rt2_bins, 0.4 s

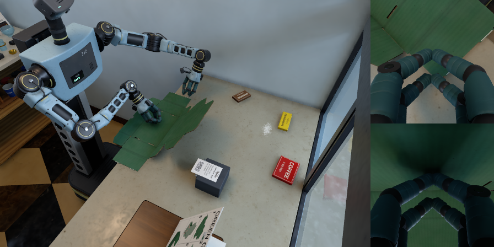R 447 89 29, 68 0 -74, 0 100 0, 0, tips 18 -4 130, 19 7 130, -19 6 130, -19 -5 130. L 500 326 60, -19 -46 -87, -67 70 -22, 0, tips 19 6 131, 19 -6 132, -19 -8 132, -19 5 132. Base. Camera 1007 -689 1024, -31 61 -73, 89 46 0

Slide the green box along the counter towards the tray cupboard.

0 128 128 128 128 128 128 255 128 128 128 128 128 128 128 128 128 128 128 128 119 140 123 167 100 63 255 128 128 128 128 128 128 128 129 127 128 128 128 128 128 128
